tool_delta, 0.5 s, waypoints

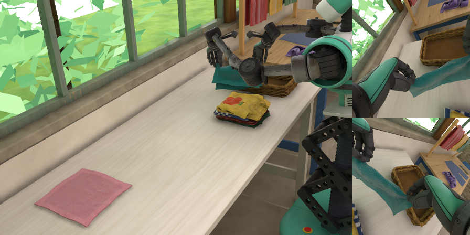R 366 688 1929, -13 99 -1, -11 0 99, 0, tips 17 45 122, 22 58 126, 4 55 125, -12 50 121, -28 53 110. L 181 688 1942, 14 99 1, 0 1 -100, 0, tips 17 -48 120, 22 -55 125, 4 -56 125, -13 -52 122, -28 -54 109. Base. Camera 880, -3 45 89, 100 7 0

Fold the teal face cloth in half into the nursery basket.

R539460504501501490500t501520490i498482493m500494497r500500500l500500500 L465559495501500491500t501483491i498513494m501507497r500499500l500500500 B504485459
